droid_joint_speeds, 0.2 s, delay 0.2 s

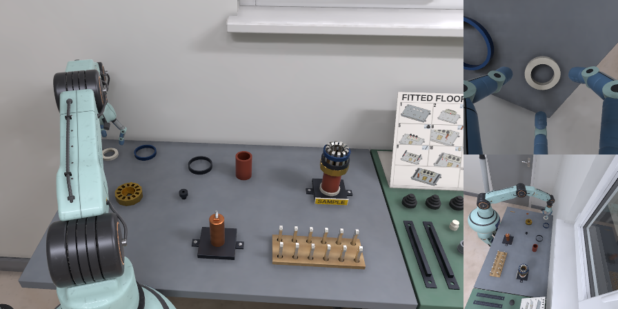R joints -18 60 51 -1 64 -72, 639 209 923, 0 1 -100, 0 100 1, 79, tips 0 -48 147, 41 24 147, -41 24 147. Torso joints 314. Base. Camera -472 -295 1755, 78 5 -62, 6 -100 -1

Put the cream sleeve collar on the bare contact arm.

[-0.01, 0.21, -0.05, 0.00, -0.16, 0.02, 0.44, 0.000, 0.000, 0.000, 0.000, 0.000, 0.000, 0.000, 0.000, 0.000, 0.000, 0.000, 0.000, 0.00]
